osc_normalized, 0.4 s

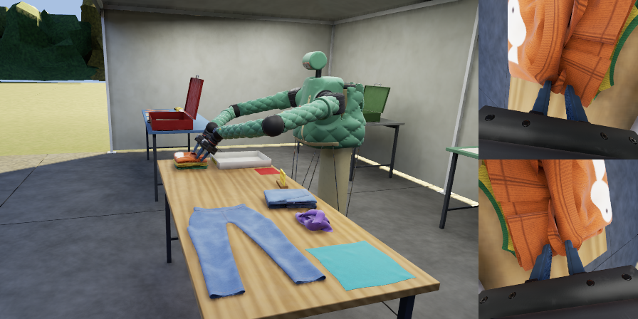R 867 -179 70, 58 13 -80, 81 0 59, 24. L 867 -33 70, 58 -14 -80, -81 1 -59, 24. Base. Camera 1306 2126 644, -30 -92 -25, -95 30 3

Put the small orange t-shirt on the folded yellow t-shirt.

[-0.155, 0.003, 0.002, 0.000, 0.000, 0.000, 0.56, -0.149, 0.000, 0.005, 0.000, 0.000, 0.000, 0.56, 0.000, 0.000, 0.000]
